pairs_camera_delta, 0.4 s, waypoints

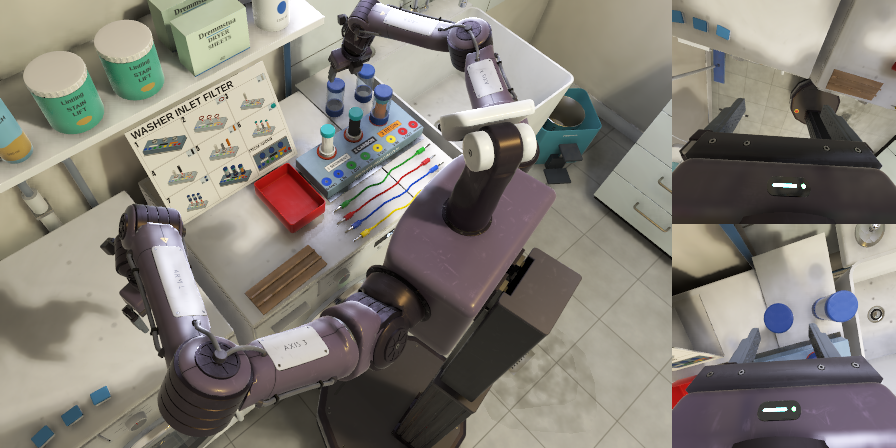R 21 -445 1599, -20 24 95, 87 -40 28, 70. L -328 154 1048, -5 51 86, 62 -66 43, 110. Base. Camera 1320, 5 -51 -86

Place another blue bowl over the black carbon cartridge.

R: position x=-18 y=+8 z=+29 rotation rx=+1.2 ry=-1.1 rz=-0.6 | L: position x=+0 y=+0 z=+0 rotation rx=+0.0 ry=+0.1 rz=+0.0 | base forward=+0 left=+0 turn_left=+0.0
